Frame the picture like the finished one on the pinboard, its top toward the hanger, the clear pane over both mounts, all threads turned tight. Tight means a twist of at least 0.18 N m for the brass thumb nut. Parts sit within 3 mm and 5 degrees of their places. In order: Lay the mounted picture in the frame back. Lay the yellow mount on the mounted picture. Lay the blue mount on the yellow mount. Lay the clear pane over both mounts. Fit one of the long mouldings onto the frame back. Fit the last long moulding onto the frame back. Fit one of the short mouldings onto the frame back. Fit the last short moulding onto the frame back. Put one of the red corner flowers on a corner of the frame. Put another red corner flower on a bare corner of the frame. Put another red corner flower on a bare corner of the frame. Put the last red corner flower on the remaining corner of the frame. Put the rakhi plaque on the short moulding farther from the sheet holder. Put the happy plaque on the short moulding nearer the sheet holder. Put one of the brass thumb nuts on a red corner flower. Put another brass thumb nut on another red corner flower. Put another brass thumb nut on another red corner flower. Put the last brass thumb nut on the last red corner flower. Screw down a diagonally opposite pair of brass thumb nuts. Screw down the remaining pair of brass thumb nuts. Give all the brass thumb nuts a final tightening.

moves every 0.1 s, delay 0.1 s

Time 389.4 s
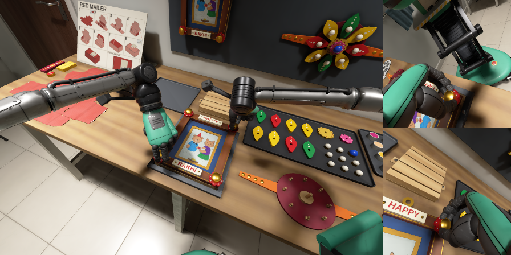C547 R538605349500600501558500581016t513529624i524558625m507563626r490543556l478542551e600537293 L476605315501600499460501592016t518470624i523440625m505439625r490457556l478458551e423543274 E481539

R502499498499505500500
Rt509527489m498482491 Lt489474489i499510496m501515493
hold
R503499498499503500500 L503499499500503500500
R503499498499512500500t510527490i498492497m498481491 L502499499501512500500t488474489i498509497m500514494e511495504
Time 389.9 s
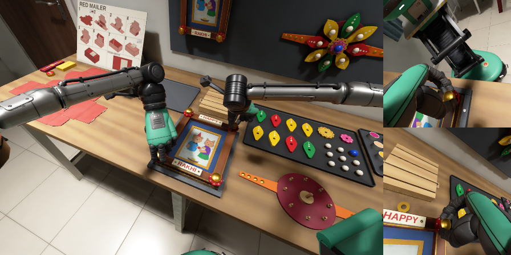C547 R538605348500600501568499574016t512529624i524558625m507564626r490543556l478542551e598536295 L476604315500600499471501596015t518470624i524442624m506438626r490457556l478458551e426542275 E481539

R503500498499523500500 L502499499501523500500
R502499498499530500500 L502499499501530500500e520502504
R502500497499530500500 L503499499500529500500i498508497m499516493
R502500497499520500500t511528490 L506499499501520500500t490476490i499504499
L507499499501509500500
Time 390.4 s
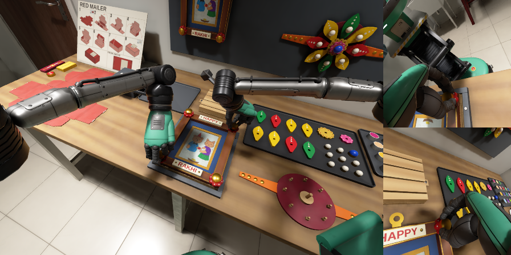C547 R539605349500600501589499546017t512529624i524557624m508564626r490543556l478542551e591537300 L475605315500600499505501600012t517468624i523445623m508437626r490457556l478458551e432543276 E481539

Rt512528489m497479490 L507499498m498517492
Rt500521491m497479489
Rt493514494i498491497m498483493
Lt495489496i500502499m500509496
R500500493i498490496 L507499498501502499500t500501500i500499500m501500500
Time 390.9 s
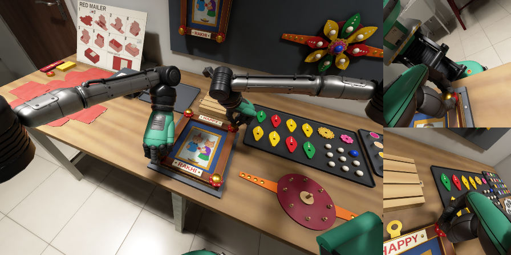C547 R539605349500600502592499539000t526546619i523555624m507561625r490543556l478542551e590538301 L475605315500600499512501599011t517467623i523445624m505436626r490457556l478458551e433542276 E481539

Rt493512495i498489496m498482492 Lm501499500
L506499498501500500500t498502500i500498500m501499500
Ri498488495 L505499498501491500500t497502500i499499500m500498500
Rt493514494i498488495m496482492 L504499498501478500500t496503500i499499500m500497500
L503499499501462500500t496508500i500491500m500492499r500502504l500501503
